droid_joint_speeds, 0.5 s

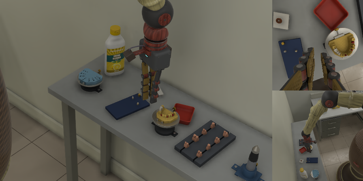R joints 47 41 39 76 0 24 -5, 435 -431 95, 0 -1 -100, -67 -74 0, 14. Torso joints 271. Camera -582 -682 947, 75 22 -63, 32 -95 5

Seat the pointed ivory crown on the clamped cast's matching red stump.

[-0.10, 0.04, 0.02, -0.02, 0.00, -0.04, 1.32, 0.89, 0.000]
